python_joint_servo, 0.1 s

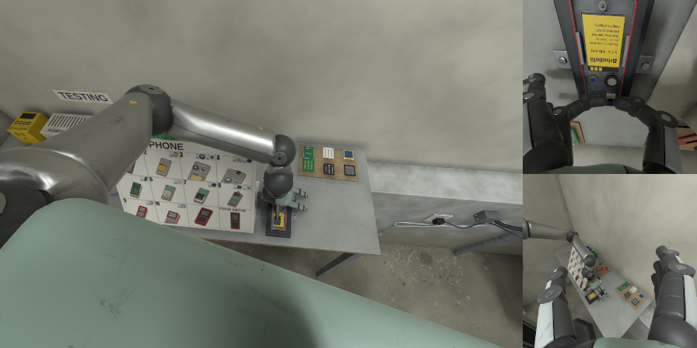R joints -21 60 61 129 -60 46 167, 400 -292 553, 42 90 -15, 91 -42 2, 126, tips 0 -75 145, 23 74 147, 0 74 147, -23 74 147. L joints 65 23 -102 101 -70 -39 87, 437 74 22, 20 2 -98, -20 98 -3, 7, tips 0 14 129, 23 -93 137, 0 -11 131, -23 -93 136. Torso joints 843. Base. Head 19 60. Camera 117 19 753, 47 16 -87, 32 -95 0
right.servo_j([-0.373, 1.039, 1.071, 2.254, -1.041, 0.799, 2.918])
right.gripper.move(0.126)
right.move_thumb(0.000, -0.075, 0.145)
right.move_index(0.023, 0.074, 0.147)
right.move_middle(0.000, 0.074, 0.147)
right.move_ring(-0.023, 0.074, 0.147)
left.servo_j([1.126, 0.407, -1.777, 1.764, -1.219, -0.678, 1.510])
left.gripper.move(0.007)
left.move_thumb(0.000, 0.014, 0.129)
left.move_index(0.023, -0.093, 0.137)
left.move_middle(0.000, -0.011, 0.131)
left.move_ring(-0.023, -0.093, 0.136)
torso.move(0.843)
base.move(0.000, 0.000, 0.000)
head.move(0.330, 1.046)

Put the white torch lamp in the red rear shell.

left.servo_j([1.124, 0.408, -1.778, 1.762, -1.214, -0.679, 1.506])
left.gripper.move(0.003)
left.move_middle(0.000, -0.007, 0.129)
